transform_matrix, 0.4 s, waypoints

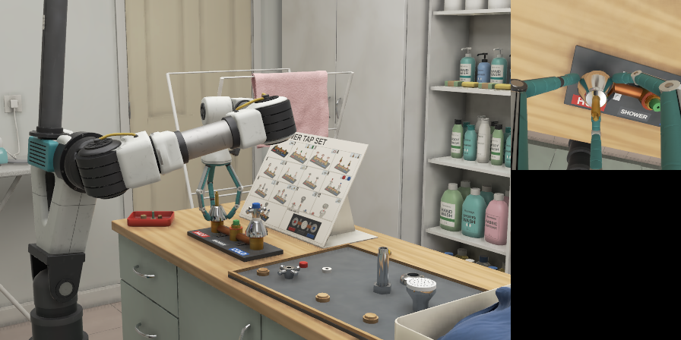R 491 35 943, 0 0 -100, -29 -96 0, 56, tips 0 -34 199, 29 17 199, -30 18 199. Base. Camera -575 -1607 1430, 58 79 -18, 81 -59 -1
matrix: 0.956 -0.294 0.000 0.491 -0.294 -0.956 0.004 0.035 -0.001 -0.004 -1.000 0.943; gripper: 0.056; thumb: 0.000 -0.034 0.199; index: 0.029 0.017 0.199; middle: -0.030 0.018 0.199
base: 0.000 0.000 0.000

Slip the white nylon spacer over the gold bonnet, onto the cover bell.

gripper: 0.070; thumb: 0.000 -0.041 0.200; index: 0.035 0.020 0.199; middle: -0.036 0.021 0.199
